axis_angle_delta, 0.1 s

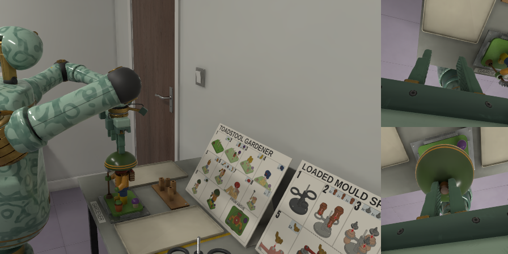R 401 12 222, 1 0 -100, 8 -100 0, 15. L 410 254 196, 1 -1 -100, 9 -100 1, 43. Base. Camera 194 -1164 654, 35 89 -29, 93 -37 1

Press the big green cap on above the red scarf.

right position: 0.0 0.0 -0.3; rotation: 0.54 -0.84 0.00 0.5; gripper: 3.0
left position: 0.0 0.0 0.0; rotation: 0.38 -0.92 -0.02 0.1
base: 0.0 0.0 0.0
